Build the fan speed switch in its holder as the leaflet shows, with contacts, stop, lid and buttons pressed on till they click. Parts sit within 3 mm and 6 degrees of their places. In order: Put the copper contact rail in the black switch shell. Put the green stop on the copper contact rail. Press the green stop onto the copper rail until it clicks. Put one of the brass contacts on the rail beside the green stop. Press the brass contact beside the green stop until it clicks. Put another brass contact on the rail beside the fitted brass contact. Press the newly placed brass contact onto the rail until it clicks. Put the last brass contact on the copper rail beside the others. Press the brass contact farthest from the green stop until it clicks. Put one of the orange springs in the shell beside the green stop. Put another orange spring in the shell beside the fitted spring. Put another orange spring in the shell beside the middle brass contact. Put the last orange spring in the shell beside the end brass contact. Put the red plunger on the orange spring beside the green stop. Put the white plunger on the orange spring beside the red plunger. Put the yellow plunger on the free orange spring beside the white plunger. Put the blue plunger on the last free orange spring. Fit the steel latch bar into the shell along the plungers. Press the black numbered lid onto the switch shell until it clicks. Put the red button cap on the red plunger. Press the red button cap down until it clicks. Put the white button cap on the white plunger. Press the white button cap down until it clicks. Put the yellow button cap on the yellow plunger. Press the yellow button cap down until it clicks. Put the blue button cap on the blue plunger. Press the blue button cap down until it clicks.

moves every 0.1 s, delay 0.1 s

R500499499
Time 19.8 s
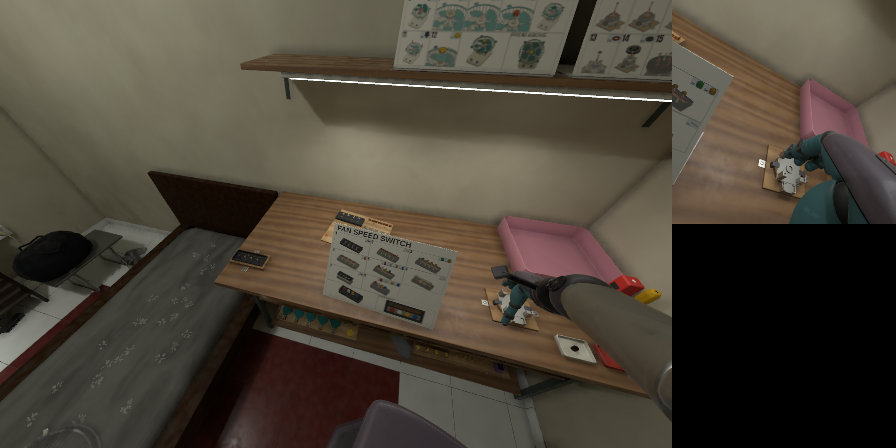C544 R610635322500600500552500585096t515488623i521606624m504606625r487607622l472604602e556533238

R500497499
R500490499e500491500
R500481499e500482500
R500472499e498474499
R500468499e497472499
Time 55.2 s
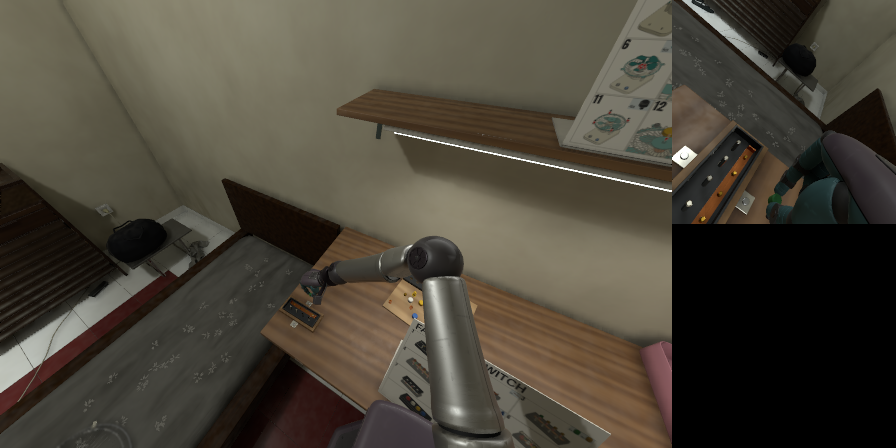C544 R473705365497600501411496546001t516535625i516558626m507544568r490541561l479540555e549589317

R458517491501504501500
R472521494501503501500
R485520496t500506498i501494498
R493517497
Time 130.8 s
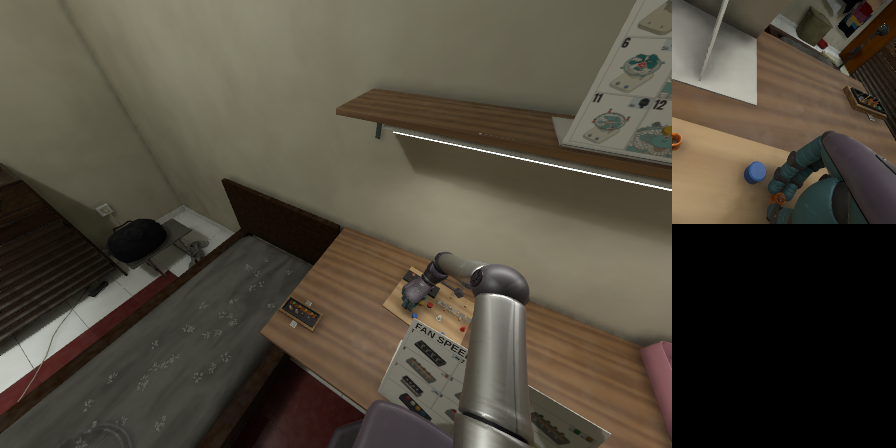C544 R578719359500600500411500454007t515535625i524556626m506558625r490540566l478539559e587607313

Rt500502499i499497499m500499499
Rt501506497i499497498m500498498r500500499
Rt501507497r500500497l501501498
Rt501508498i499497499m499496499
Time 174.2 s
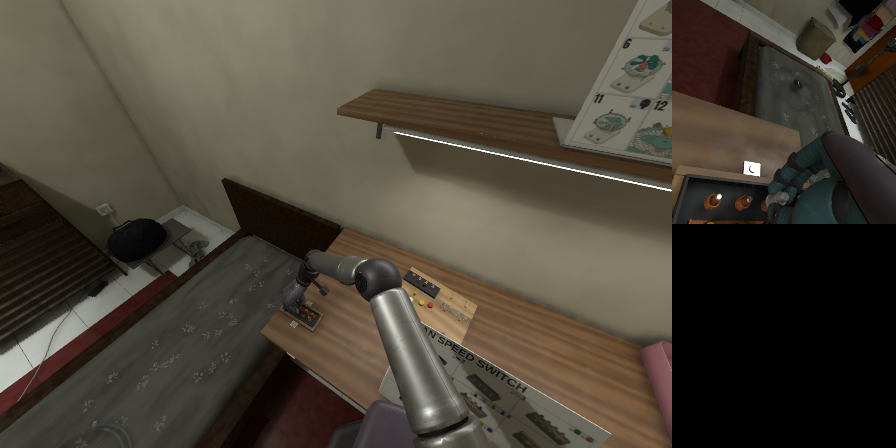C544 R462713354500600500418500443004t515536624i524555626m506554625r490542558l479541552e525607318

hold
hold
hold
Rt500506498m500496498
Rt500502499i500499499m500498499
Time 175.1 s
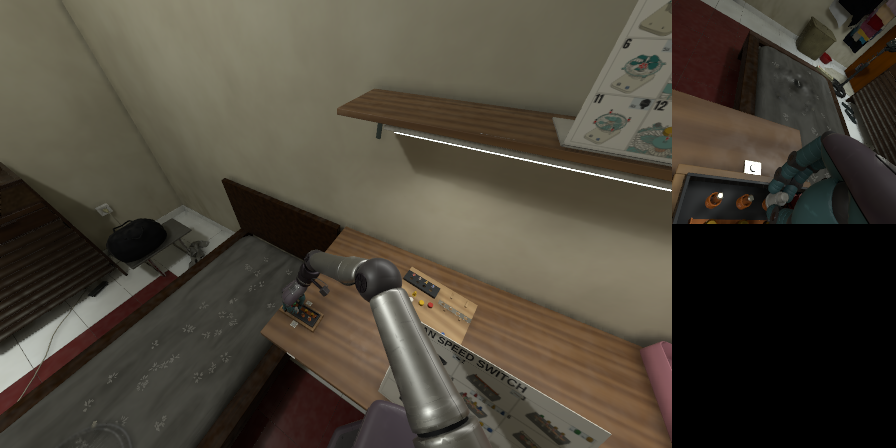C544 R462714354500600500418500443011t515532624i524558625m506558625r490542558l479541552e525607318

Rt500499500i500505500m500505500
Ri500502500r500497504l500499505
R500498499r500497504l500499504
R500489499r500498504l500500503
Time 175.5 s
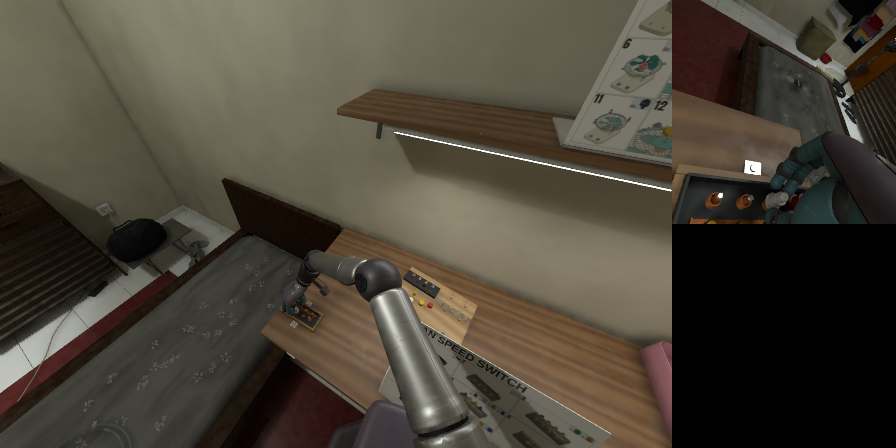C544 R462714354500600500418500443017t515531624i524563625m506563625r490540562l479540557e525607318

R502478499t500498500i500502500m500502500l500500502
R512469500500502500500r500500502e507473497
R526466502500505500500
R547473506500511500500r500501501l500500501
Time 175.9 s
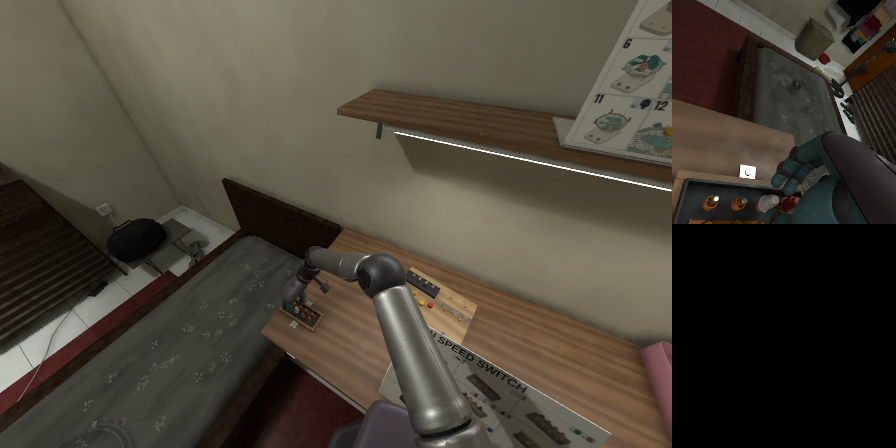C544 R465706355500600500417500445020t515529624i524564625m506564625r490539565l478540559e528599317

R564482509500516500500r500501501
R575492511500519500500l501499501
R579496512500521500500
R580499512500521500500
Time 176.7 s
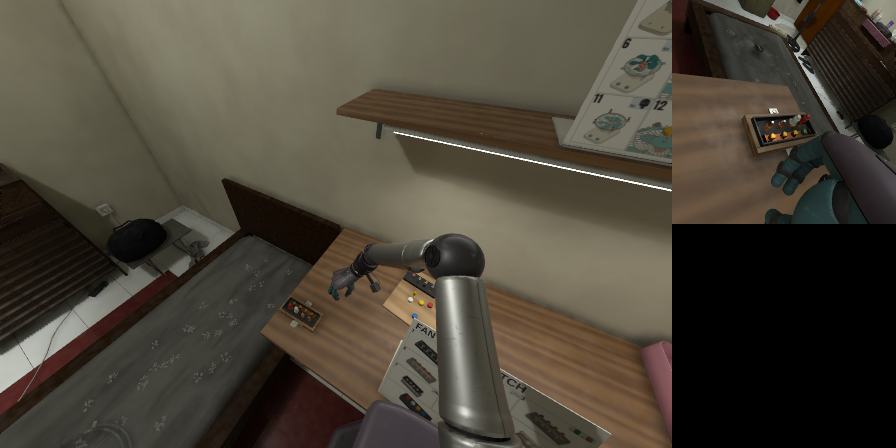C544 R510701362500600500401500483020t515529624i524564625m506565625r490540566l479539560e556585315

R581500512500522499500
R580500512500522499500
R580500512501521499500e538499488
R580499511501521500500e537502488
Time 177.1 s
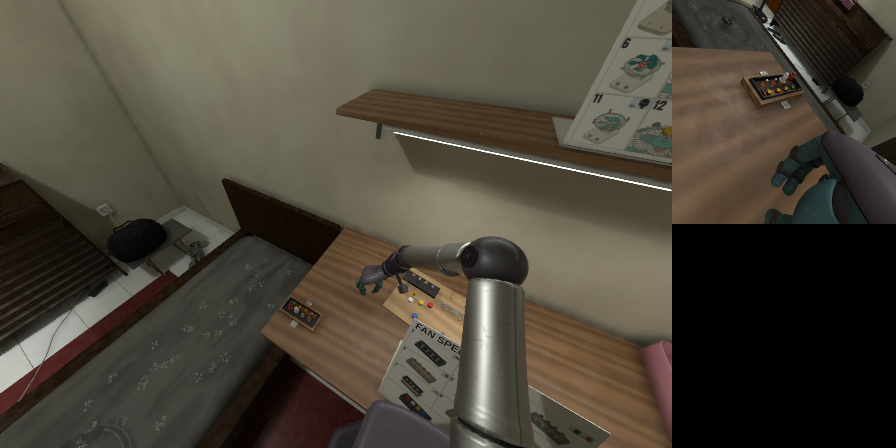C544 R537702367500600500400500508020t515529624i524564625m506565625r490540566l479539560e572583312

R580500511501521500500e534504488
R578502511500521500500
R573504510500519500500
R565507509500518500500
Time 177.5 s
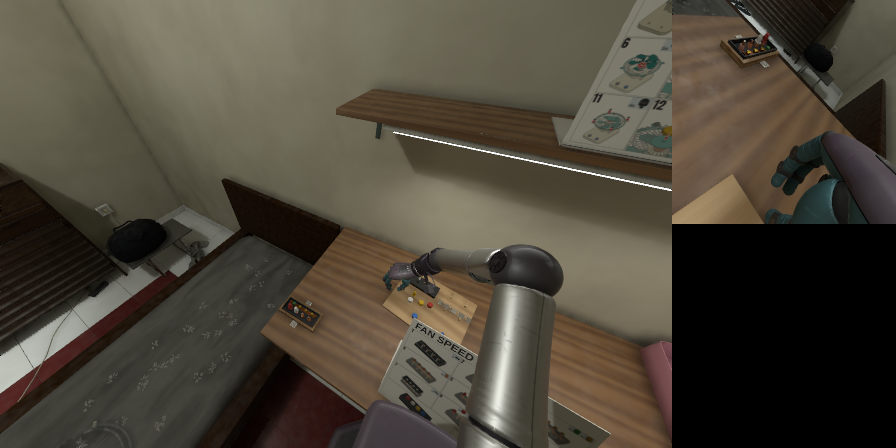C544 R563702371500600500405500532020t515529624i524564625m506565625r490540566l479539560e583584308

R556510508500515500500
R545513506500513500500
R534516504500510500500
R522516502501508499500
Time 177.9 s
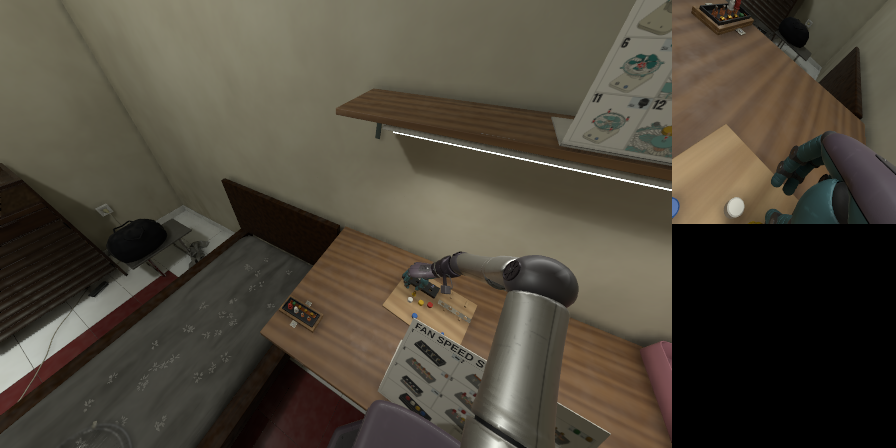C544 R582706375499600500413500549020t515529624i524564625m506565625r490540566l479539560e593591306

R512514501501506499500
R505510500
hold
hold
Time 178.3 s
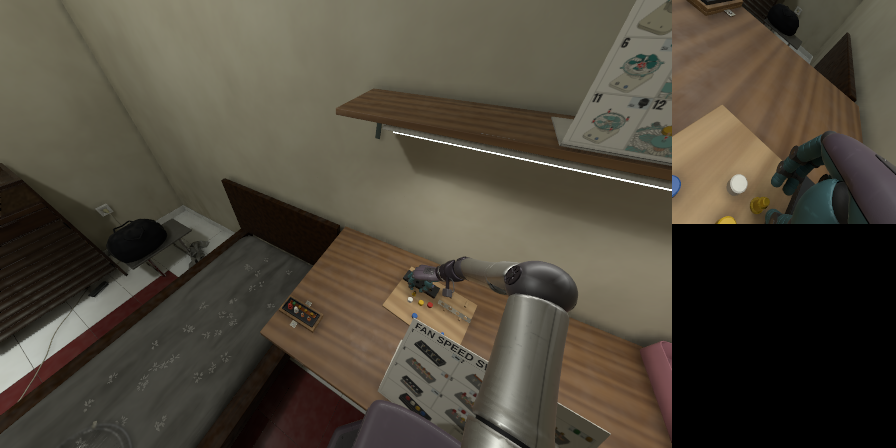C544 R585710375500600500415500553020t515529624i524564625m506565625r490540566l479539560e594594306

hold
R500499498
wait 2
R499505497
R498512496
R498517496
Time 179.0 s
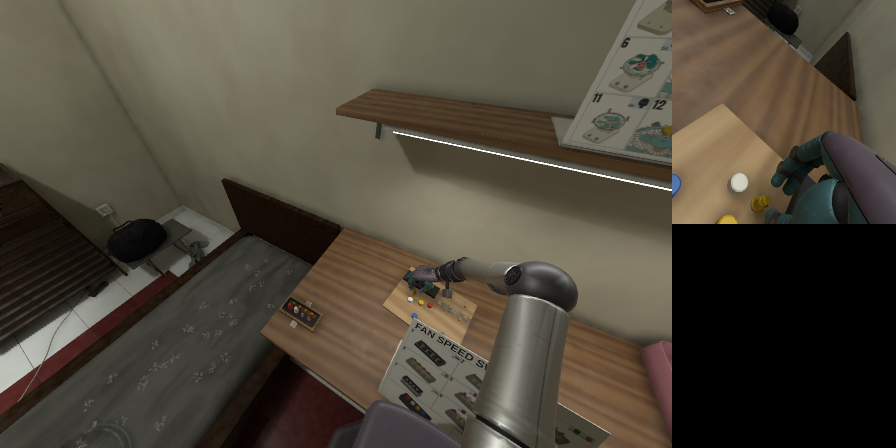C544 R585711375500600500415500553020t515529624i524564625m506565625r490540566l479539560e595594306

R498517497
R499514498
R499510498
R500506499
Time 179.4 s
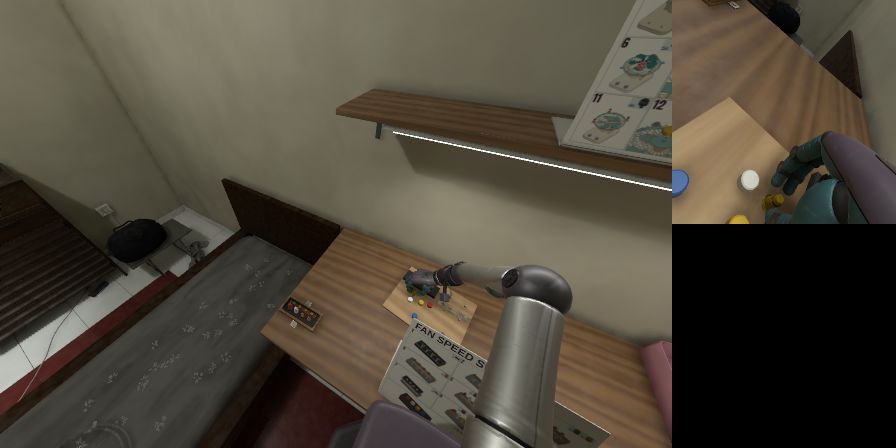C544 R584716374500600500415500553020t515529624i524564625m506565625r490540566l479539560e595598306

hold
hold
hold
hold
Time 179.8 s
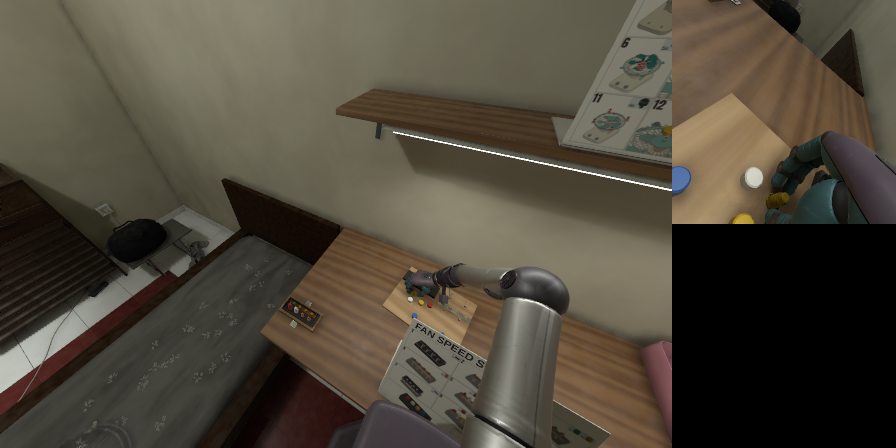C544 R584718374500600500415500553020t515529624i524564625m506565625r490540566l479539560e596599307

Rt500505500i500495500m500495500
hold
Rt500505500i500495500m500495500
Rt500504500i500494500m500495500
Rt500504500i500495500m500495500
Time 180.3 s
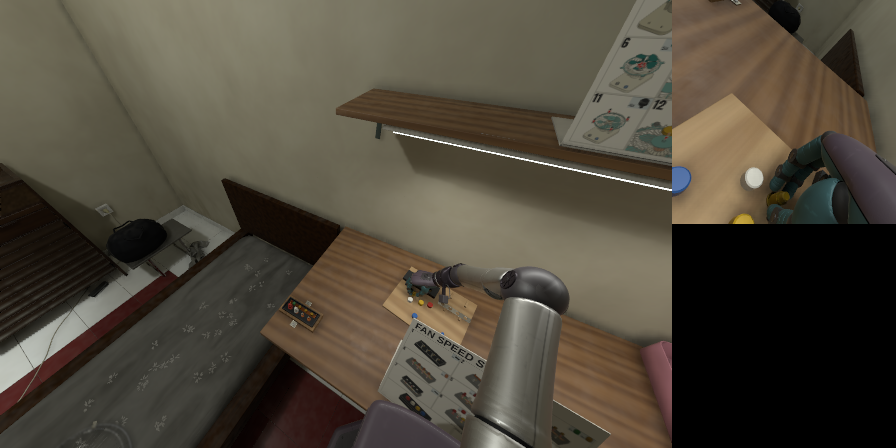C544 R584718374500600500415500553009t515535624i524558626m506558625r490540566l479539560e596599307

Rt500504500i500494500m500495500
Rt500501499i500498499m500499499
Rt501506498i499497498m500498498r500500499l500500499
Rt501509497i499497498m500497498r500500497l500500497
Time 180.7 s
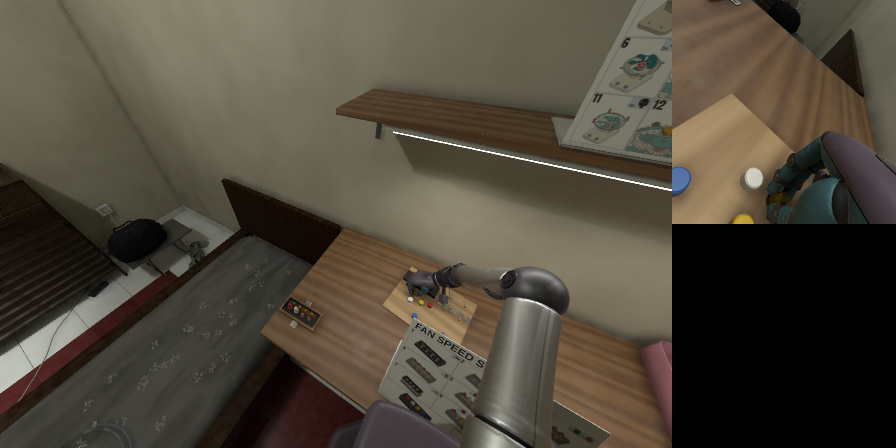C544 R584718374500600500415500553006t515535625i524555626m506556625r490540566l479539560e596599307

hold
R500498499t501507498r500500497l501500497
R500496499r500500497l501501497
R500490499e496493501
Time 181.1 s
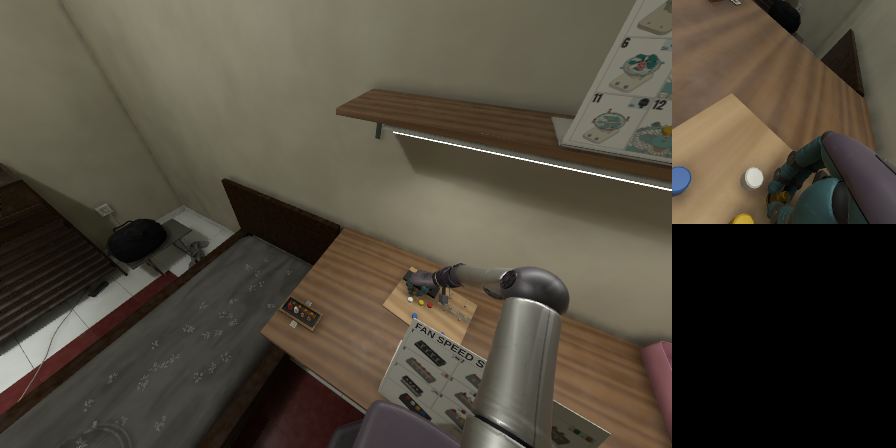C544 R584718374500600500415500553005t515536624i524555625m507556625r491540562l479539556e596599307

R500482498t500507498r499500497l500500498
R495472499500498500500r499501498l500500498
R488463500500494500500
R471462502500489500500
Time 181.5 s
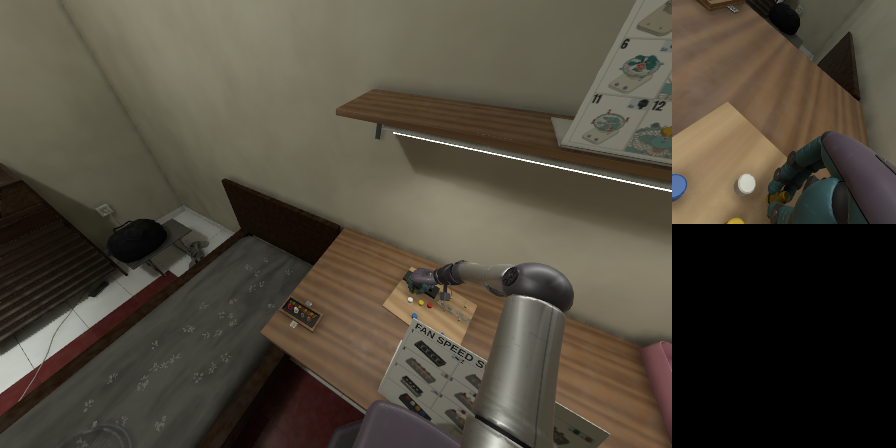C544 R584712374500600500415500552005t515536624i524555625m507556625r490540559l479540553e595596306

R452467504500485500500r500501499l500501499
R435477503500481500500
R425487502500479500500e463493515
R421494498500478501500r500501499e461497516
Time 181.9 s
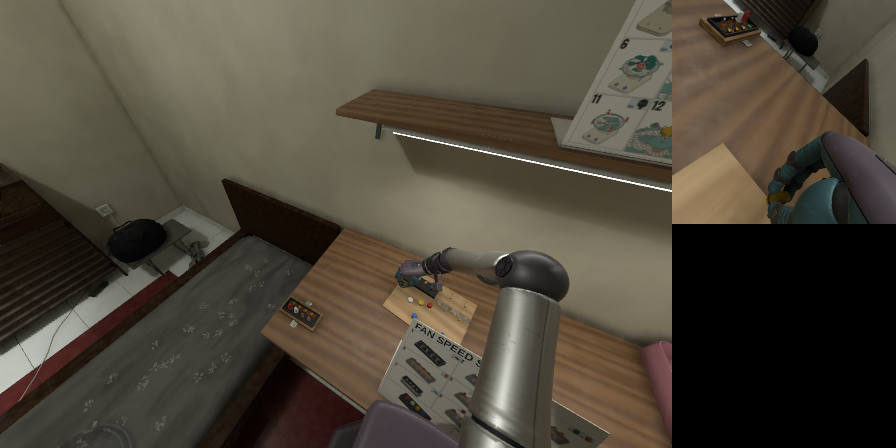C544 R568702376500600501407500537005t515536624i524555625m507556625r490541558l479541552e588588307

R419498492499478501500
R419499486499479501500
R420499482500479500500
R421499479500479500500
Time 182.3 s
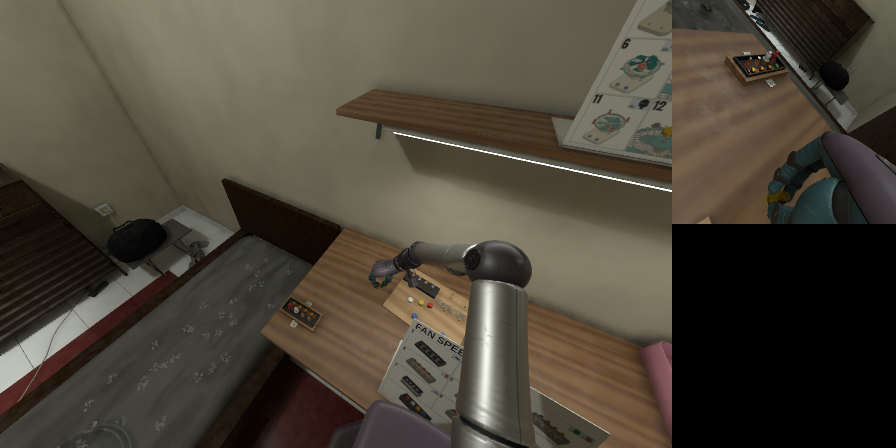C544 R541702373500600500401500513005t515536624i524555625m507556625r490542557l479541552e575586312

R422499477500478500500
R423499474500478500500
R423499473500478501500
R423499472500479501500e454503505
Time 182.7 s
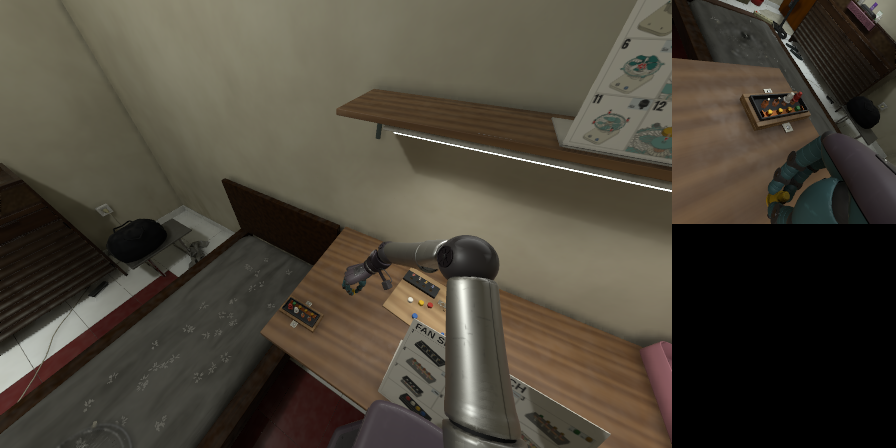C544 R512702365500600500401500484005t515536624i524555625m507556625r490542557l479541552e559586315

R423499471500479501500
R425499472500479500500
R428499473500480500500
R434500476500482500500
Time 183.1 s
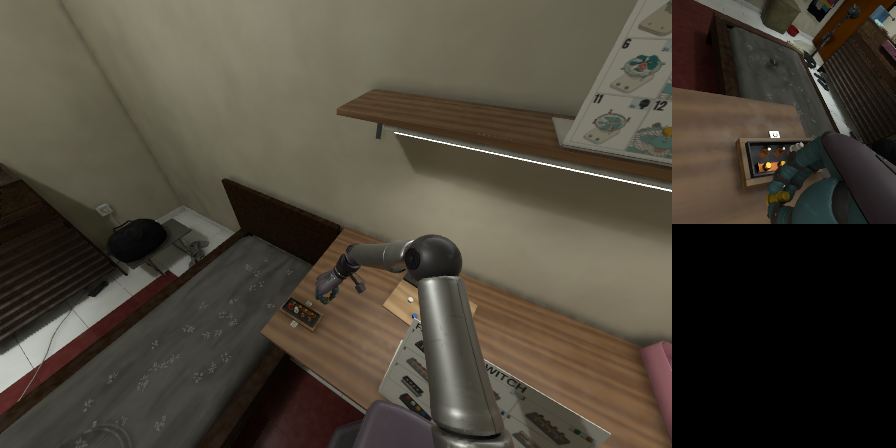C544 R487702356500600500408500461005t515536624i524555625m507556625r490542557l479541552e544588316

R442501480501484500500
R454507485501486500500
R469516490500489501500
R483520495500492501500
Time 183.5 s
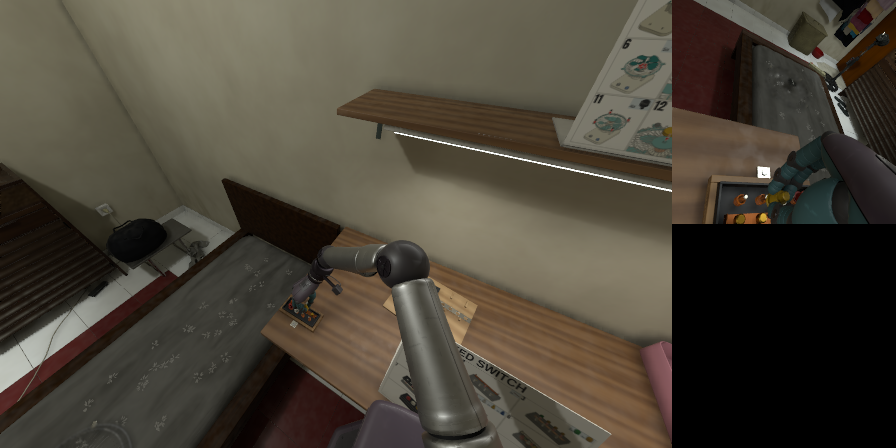C544 R472703351500600500415500447005t515536624i524555625m507556625r490542557l479541552e534591316

R493520497
R498513498
R499507498
R500502499
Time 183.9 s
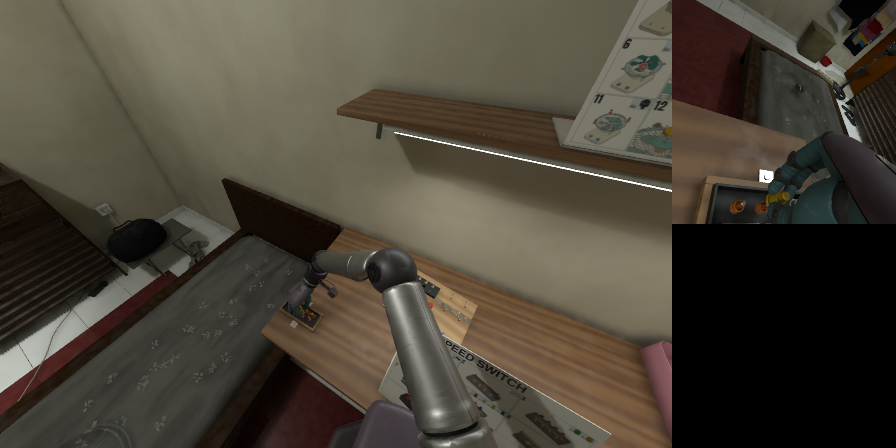C544 R469709350500600500418499443005t515536624i524555625m507556625r490542557l479541552e531598318

hold
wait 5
R500499500
R500500500
R500503500
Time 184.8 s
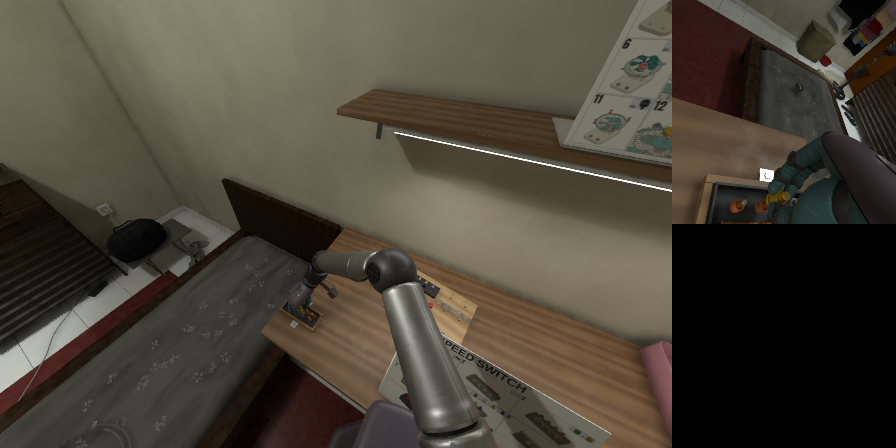C544 R469709350499600500418499443005t515536624i524555625m507556625r490542557l479541552e530599318

R501505499
R501506498
R501507498
R500507498
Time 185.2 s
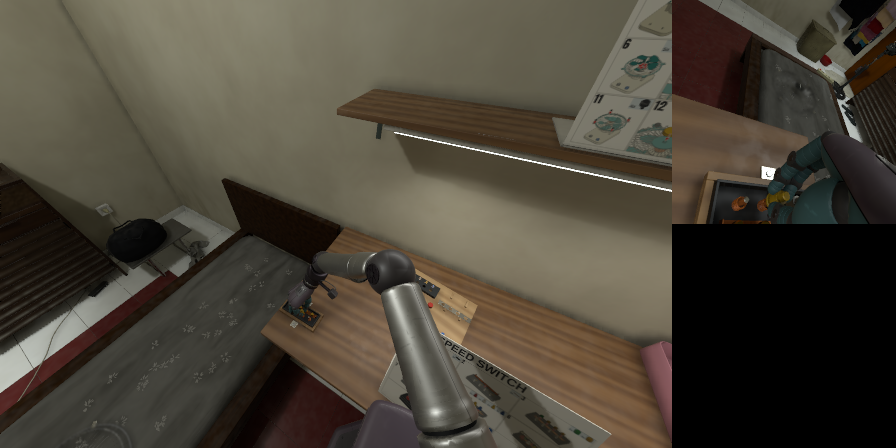C544 R469712350499600500418499443005t515536624i524555625m507556625r490542557l479541552e530601318

R500507499
hold
hold
hold
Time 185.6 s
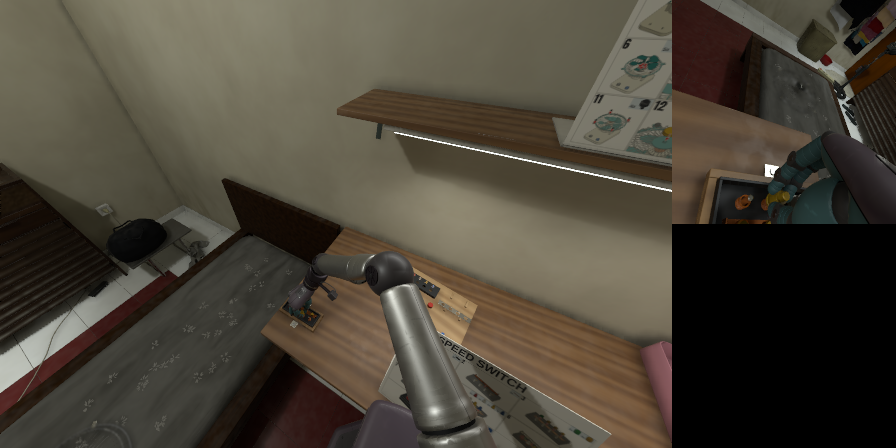C544 R469714350499600500418499443005t515536624i524555625m507556625r490542557l479541552e530602318

hold
Rt501504499i500498500m500498499
Rt500501500i500499500m500499500
Rt500498500i500502500m500502500
Rt500496500i500504500m500504500
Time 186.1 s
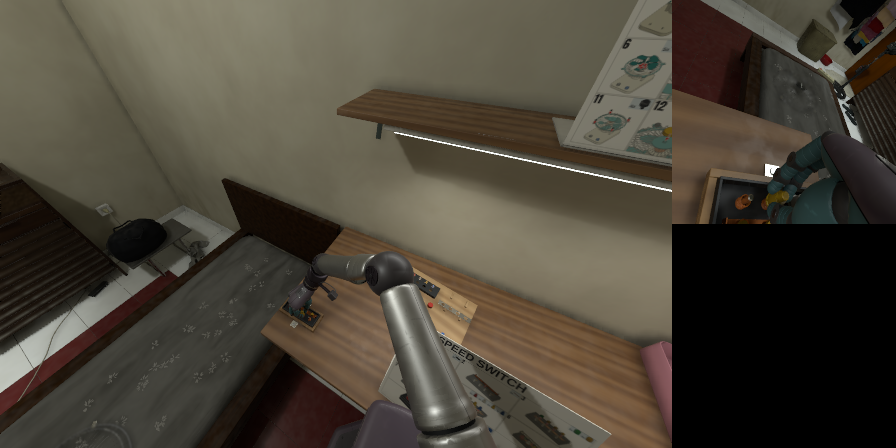C544 R469714350499600500418499443007t515535625i524556626m507557626r490542557l479541552e530602319

Rt500496500i500505500m500505500
Ri500504500m500504500
Rt500499500r500500502l500498502
Ri500502500r500497504l501498503
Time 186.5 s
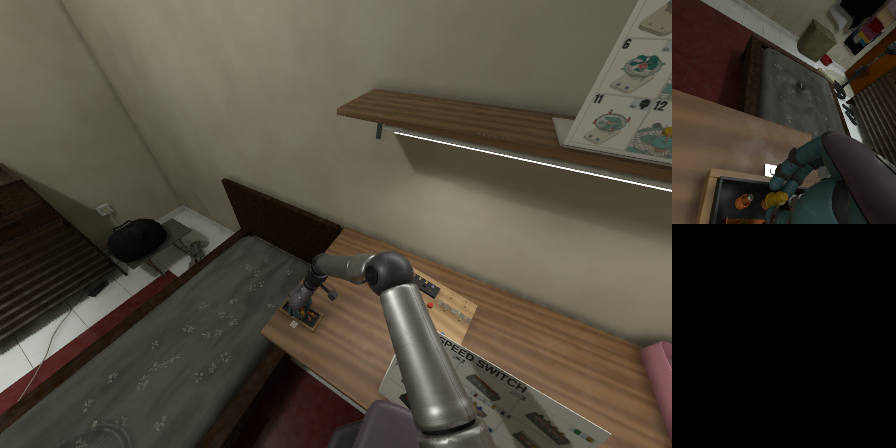C544 R469714350499600500418499443015t515532624i524561626m507562625r490542558l479541552e530602319

R500495498r500498506l500499505
R500485498
R504473500t500498500i499502500m500502500r500501503l500500503e500480495
R514462505500501499500r500500502e507472494
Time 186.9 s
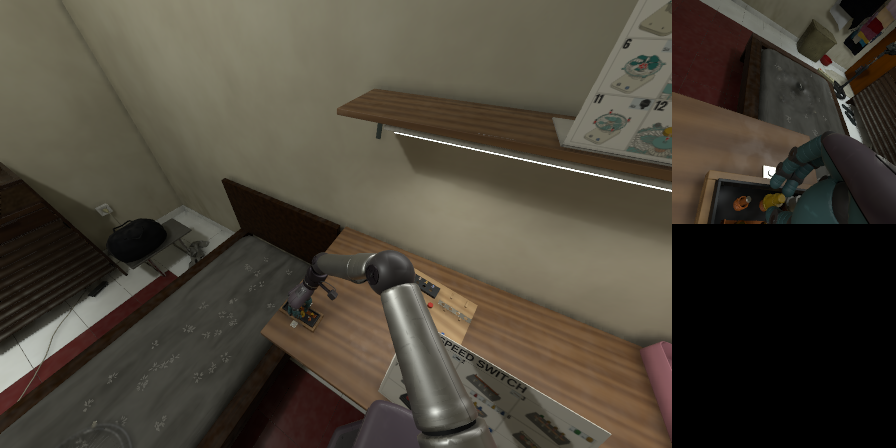C544 R469711350499600500418499443016t515532624i524562626m507562625r490540564l478539557e530601318

R528458511500503499500t500498500r500500502l501500502e517469494
R545459518500506500500e529469495
R559463523500508500500
R568468525500509500500
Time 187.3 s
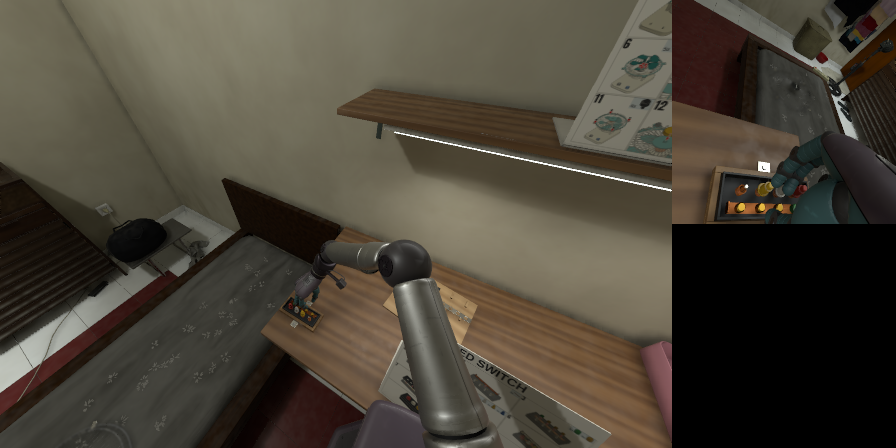C544 R478698355500600500416500446020t515530624i523564626m507564625r490540566l479539559e535591316

R572472524500509500500
R575477522500509500500
R577479519500508500500
R578483515500509499500
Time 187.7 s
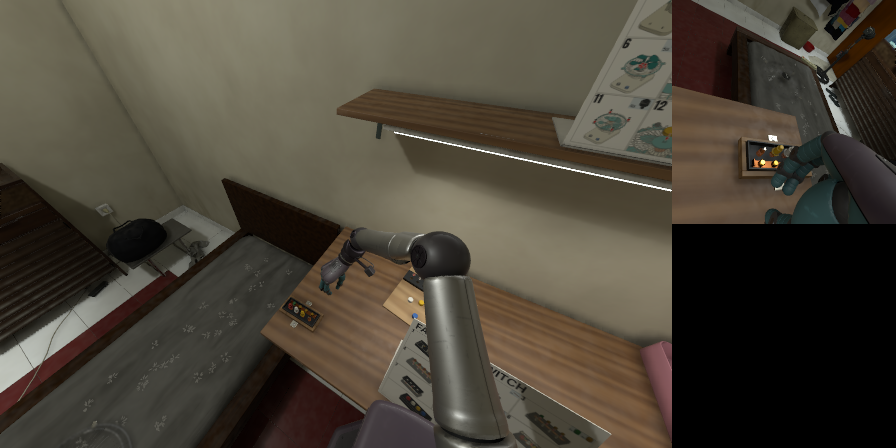C544 R505689364500600500410500456020t515529624i523564626m507564625r490540566l479539560e553582314

R579485512500509499500e536492493
R580489509500509499500e536494492
R581491508500509500500e536498493
R582493506500509500500e537501493
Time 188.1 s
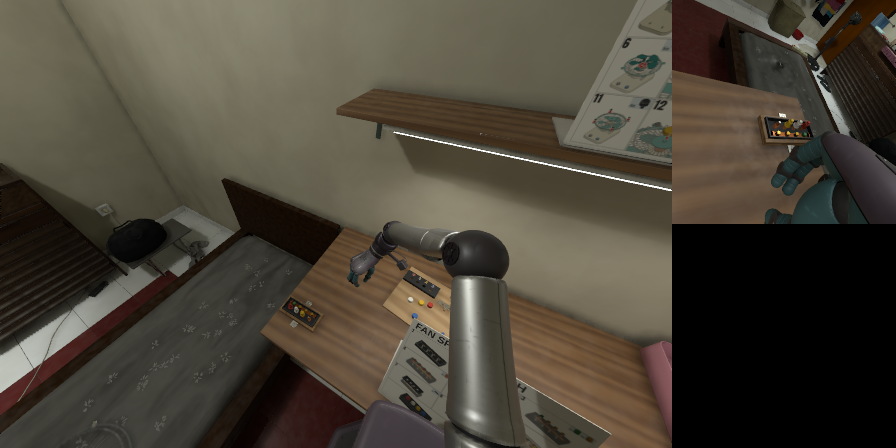C544 R528685368500600500406500465020t515529624i523564626m507564625r490540566l479539560e562580312

R582496503500509500500e536503492
R582498500500509500500
R582500497500509500500
R582502493500509499500
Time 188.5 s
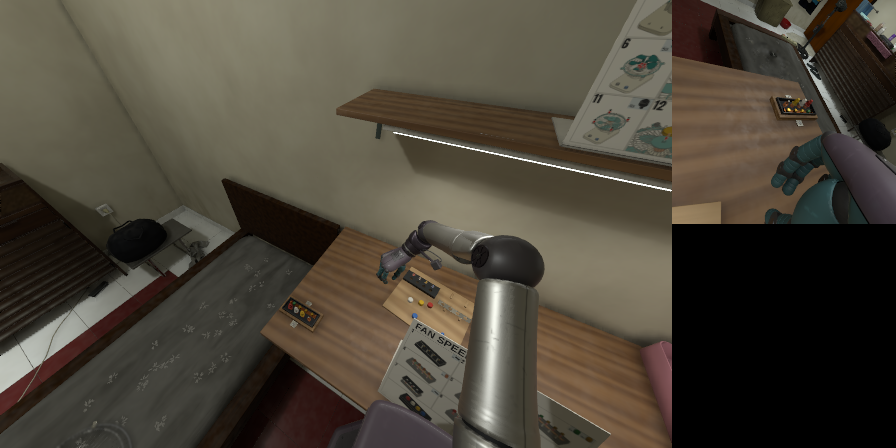C544 R555684370500600500403500475020t515529624i523564626m507564625r490540566l479539560e574580309

R581505488500509499500
R578509480500509500500
R573513471500509500500e534507485
R563519458500509500500
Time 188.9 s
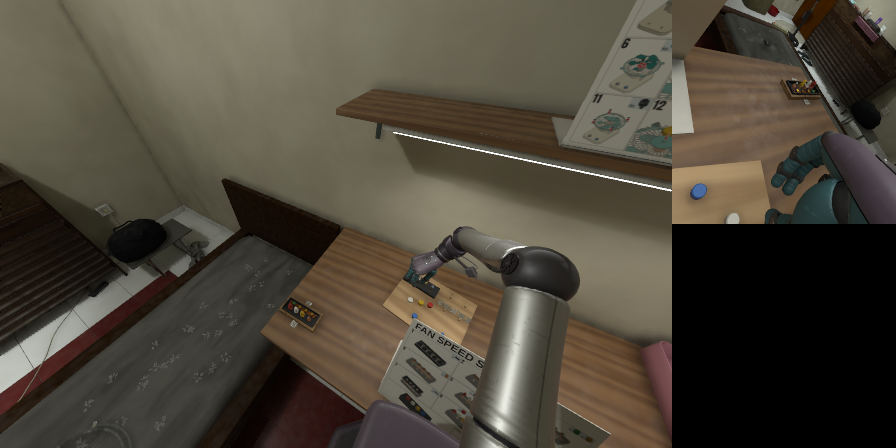C544 R581686366500600500401500485020t515529624i523564626m507564625r490540566l479539560e587583305

R548525447500508500500
R532530440500508499500
R519532440500508499500
R510533446500507499500
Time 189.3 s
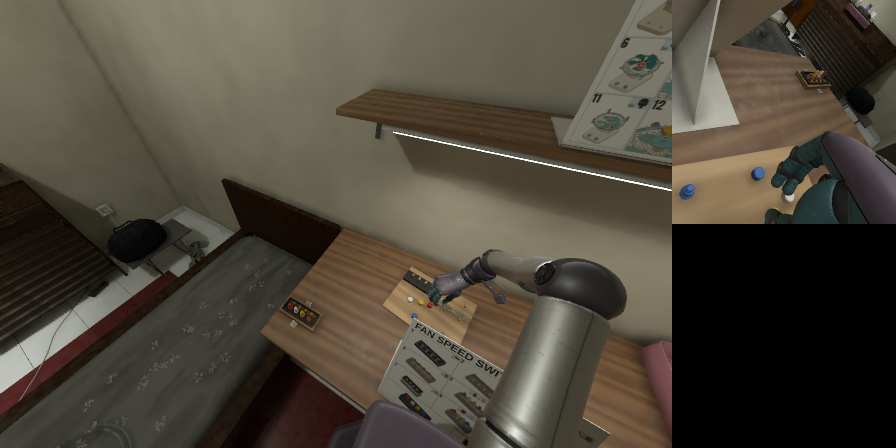C544 R597694349500600500400500495020t515529624i523564626m507564625r490540566l479539560e597582298

R506532456500506500500
R504531468500505500500
R503528478500504500500
R501522487500503500500e507513502
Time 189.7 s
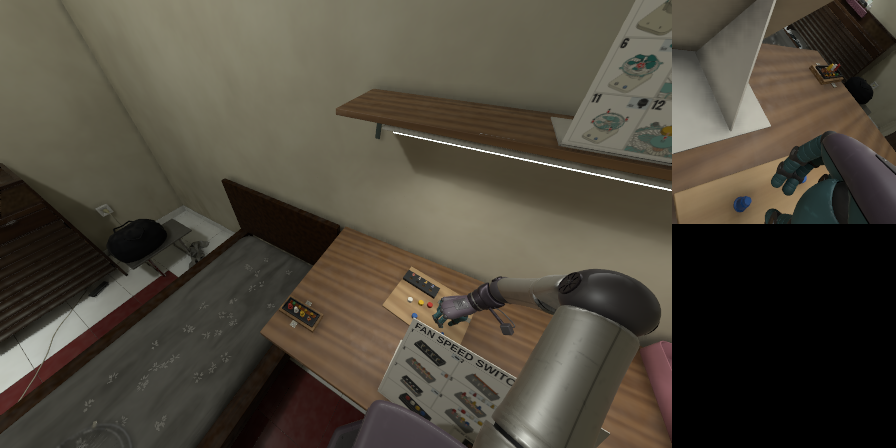C544 R599705336501600500400501502020t515529624i523564626m507564625r490540566l479539560e603582293

R501515493
R500508497
R500504499
hold
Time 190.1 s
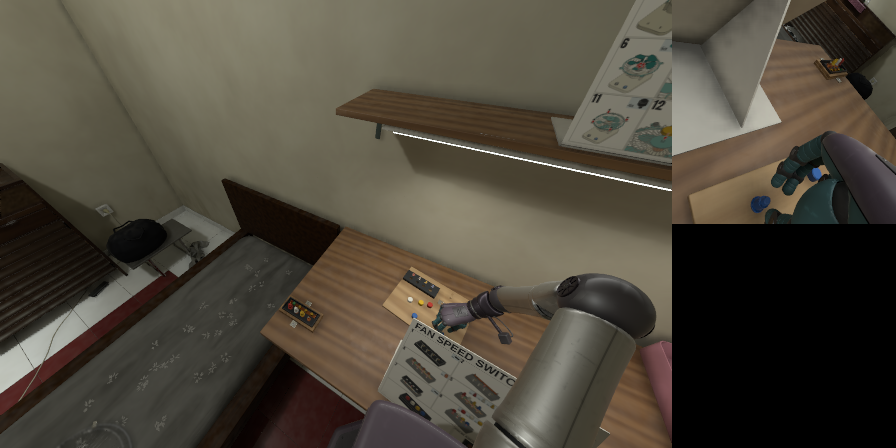C544 R600711333500600500400500504020t515529624i523564626m507564625r490540566l479539560e605585293

hold
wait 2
R499505497
R499512496
R499517496
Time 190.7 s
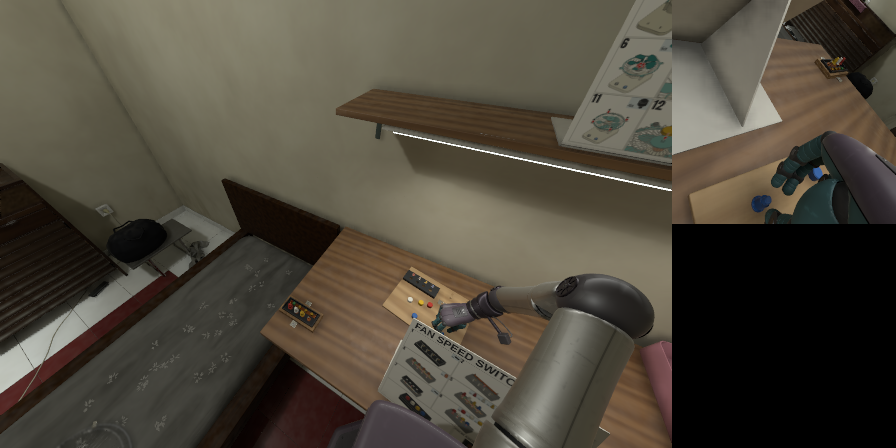C544 R600711333501600500400501504020t515529624i523564626m507564625r490540566l479539560e605585293

R499517497
R499514498
R499510498
R500506499
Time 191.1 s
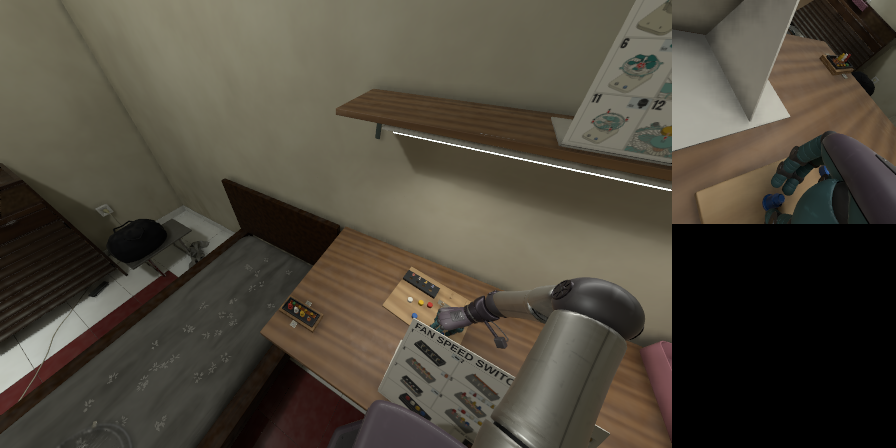C544 R599717332500600500400500504020t515529624i523564626m507564625r490540566l479539560e607590294

R500502499
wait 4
Rt500505500i500495500m499495500
hold
Rt500505500i500494500m500495500
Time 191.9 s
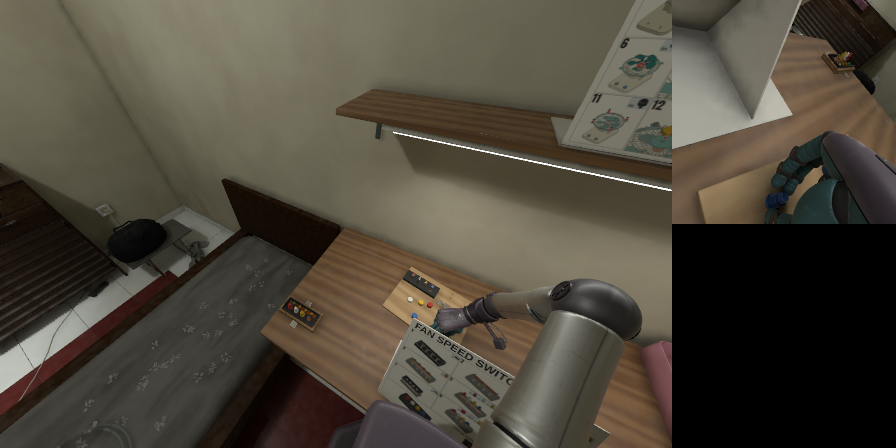C544 R599718332501600500400501504018t515530624i523563626m507563625r490540566l479539560e607591294

Rt500505500i500494500m500495500
Rt500505500i500494500m500495500
Rt500503500i500494500m500494500
Rt500503499i500498499m500499499
